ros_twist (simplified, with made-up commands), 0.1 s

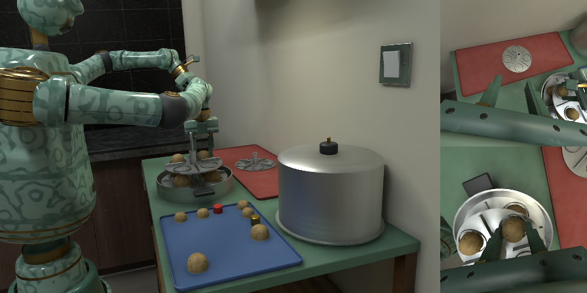R 505 84 105, 0 0 -100, 99 -12 0, 41. L 569 297 268, 57 -31 -76, -48 -88 0, 44. Base. Camera 279 -996 399, 25 94 -24, 96 -27 -6

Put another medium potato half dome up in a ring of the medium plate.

right_twist: {linear: {x: 0.005, y: 0.003, z: 0.002}, angular: {x: 0.00, y: 0.00, z: 0.00}}
right_gripper: {position: 0.055}
left_twist: {linear: {x: 0.000, y: 0.000, z: 0.000}, angular: {x: 0.00, y: 0.00, z: 0.00}}
left_gripper: {position: 0.044}
cmd_vel: {linear: {x: 0.000, y: 0.000}, angular: {z: 0.00}}
